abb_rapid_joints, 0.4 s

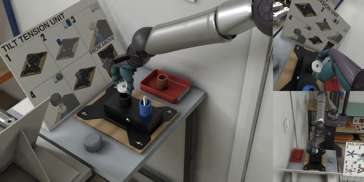R joints 35 44 33 83 -51 27 37, 682 -138 127, 1 -1 -100, 97 -25 1, 37, tips 15 19 124, 24 72 125, 6 71 125, -10 40 61, -21 39 56. Torso joints 641. Camera 52 450 819, 54 -55 -64, -74 -67 -6
MoveAbsJ [34.9,44.4,32.9,82.7,-50.9,26.7,36.9], vmax, fine, tool0;
g_MoveTo 37.4;
Set_thumb [15.4,19.1,124.2];
Set_index [24.2,71.6,125.5];
Set_middle [5.9,71.3,125.1];
Set_ring [-9.6,40.1,61.5];
Set_little [-20.6,39.2,55.6];
Set_torso [641.5];

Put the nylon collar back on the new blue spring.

MoveAbsJ [41.4,34.8,34.8,95.0,-47.7,23.1,35.6], vmax, fine, tool0;
g_MoveTo 22.5;
Set_thumb [16.1,36.8,120.3];
Set_index [22.9,61.7,123.5];
Set_middle [6.0,62.2,123.1];
Set_ring [-9.6,40.1,58.5];
Set_little [-20.9,39.7,52.6];
